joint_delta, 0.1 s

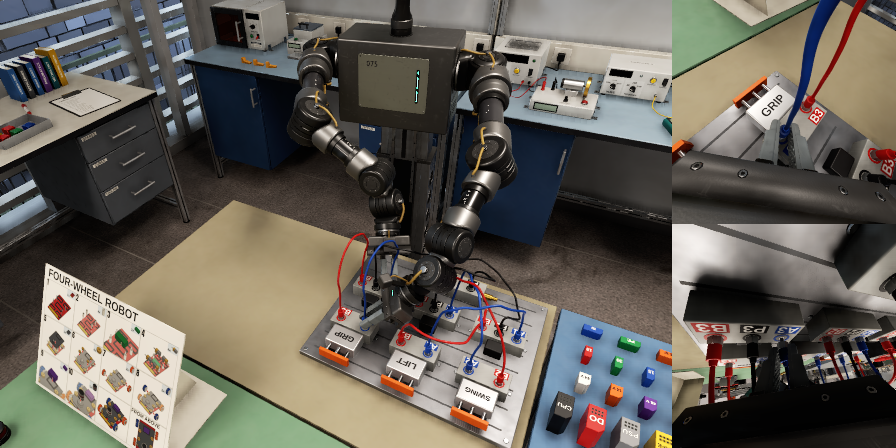R joints 86 -14 -118 71 -42 -36 -31, 622 146 79, 66 26 -70, -37 93 0, 12. L joints 80 15 -115 38 -18 39 -107, 758 126 78, 28 -68 -68, -93 -37 -1, 13. Torso joints 814. Base. Camera 1432 354 940, -72 -31 -62, -37 93 -4

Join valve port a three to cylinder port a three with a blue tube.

R476503508470516512458488 L477461479413507546502487 T499 B500500500
